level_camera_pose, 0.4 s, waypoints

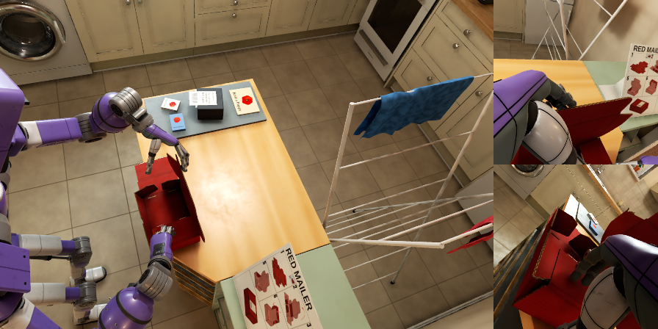R -138 1097 320, 20 95 25, -25 -20 95, 60, tips 15 9 124, 22 83 126, 4 85 125, -12 84 122. L -142 899 501, 6 68 -73, -96 -17 -24, 92, tips 15 7 125, 21 -100 125, 4 -100 125, -13 -101 122. Base. Camera 1986, 10 86 51, 99 -11 0
R465774330520595525475480595060t500500500i500500500m500500500r500500500 L464725375506568427404483476092t500500500i500500500m500500500r500500500 B500500500

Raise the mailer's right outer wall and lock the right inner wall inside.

R460775328531594513524479595065t500498500i500506499m500501500r500503500 Lt500499500
